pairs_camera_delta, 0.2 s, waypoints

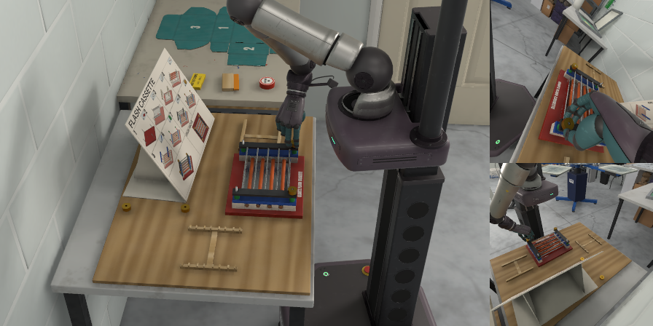R 150 -66 2049, 2 78 63, -32 60 -73, 14, tips 13 31 124, 25 61 125, 5 60 125, -10 43 56, -22 42 51. Base. Camera 1345, -1 -78 -63

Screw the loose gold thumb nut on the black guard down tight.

position x=+0 y=+0 z=-1 rotation rx=+0.2 ry=+4.4 rz=+4.1 grip=-14 thumb thumb_x=+9 thumb_y=+31 thumb_z=-13 index index_x=-5 index_y=-15 index_z=-6 middle middle_x=+0 middle_y=-16 middle_z=-8 ring ring_x=+0 ring_y=-1 ring_z=+0 little little_x=+0 little_y=+0 little_z=+0 | base forward=+0 left=+0 turn_left=+0.0
